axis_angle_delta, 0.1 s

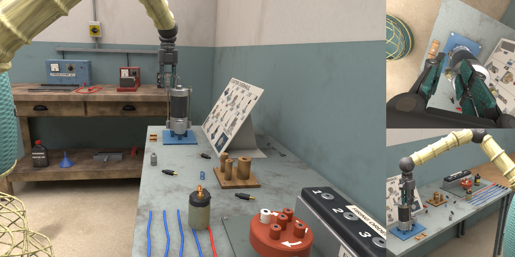R 781 -2 247, 0 1 -100, 95 -31 0, 29. Base. Camera 242 -1065 392, 52 81 -29, 85 -53 3

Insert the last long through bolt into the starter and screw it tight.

position: -0.6 0.1 0.0; rotation: 0.00 0.00 1.00 26.2; gripper: 3.3
base: 0.0 0.0 0.0
